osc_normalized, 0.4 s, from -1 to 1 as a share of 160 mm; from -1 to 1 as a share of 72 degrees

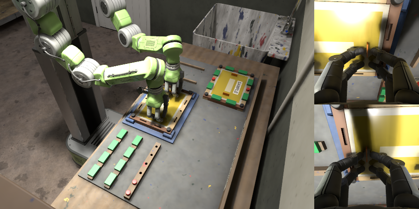R 517 -135 60, 9 1 -100, 0 100 1, 12, tips 18 -13 146, 18 15 146, -18 12 146, -18 -12 147. L 517 36 60, 9 1 -100, 0 100 1, 13, tips 18 16 146, 18 -13 145, -18 -12 146, -18 12 146. Base. Camera 800 -720 813, -31 62 -72, 89 45 0

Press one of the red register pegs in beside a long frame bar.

[0.023, -0.140, 0.160, 0.001, 0.007, 0.098, 0.54, 0.001, -0.010, 0.000, 0.000, -0.003, -0.001, 0.000, 0.014, -0.001, 0.000, -0.017, -0.002, -0.017, 0.067, 0.195, -0.001, 0.004, -0.002, 0.52, 0.000, 0.002, 0.003, 0.000, -0.015, 0.001, 0.000, -0.017, 0.001, 0.000, 0.017, 0.001, 0.000, 0.000, 0.000]
